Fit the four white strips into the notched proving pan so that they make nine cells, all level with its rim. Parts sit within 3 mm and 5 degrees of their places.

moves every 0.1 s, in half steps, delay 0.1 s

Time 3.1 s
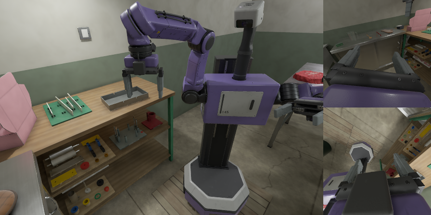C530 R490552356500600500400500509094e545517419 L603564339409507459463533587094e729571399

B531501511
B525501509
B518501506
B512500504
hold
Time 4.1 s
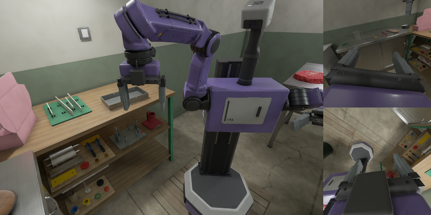C530 R489552345500600500400500509094e544517405 L602564327409507459463533587094e728571385

R497504500 B507500475
B509500471
B511500466
B512500462
B513500457
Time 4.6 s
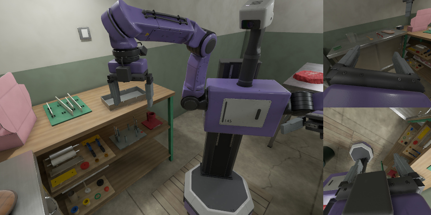C530 R478552354500600500402500520094e540517407 L589564323405507469473533590094e721571367

R499502502 L497502500 B515500453
B516500449
R499502502 L497502500 B517500445
B518499441
B519499437
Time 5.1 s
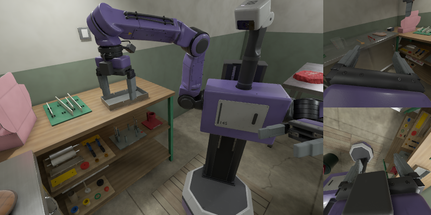C530 R464552370500600500408500539094e534517411 L567564319401507487490533594094e704570337

B520499434
B522499431
L497502501 B523499427
B523498423
R499504502 B524498420
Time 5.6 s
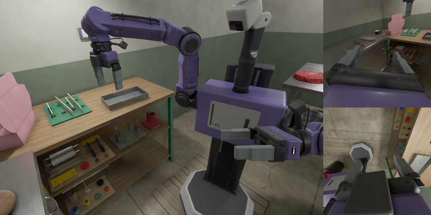C530 R449552396500600500420500561094e528517417 L536564321401507513515533593094e673570303

B525498419
B525498418
R500502500 B526498416
B527498414
B527497412
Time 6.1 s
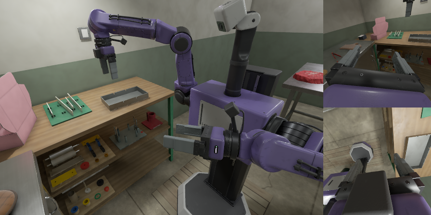C530 R441552434500600500445500583094e523517427 L498564335411507545544533583094e627570275

B527497411
B528497412
B528497413
B528497412
B528497413
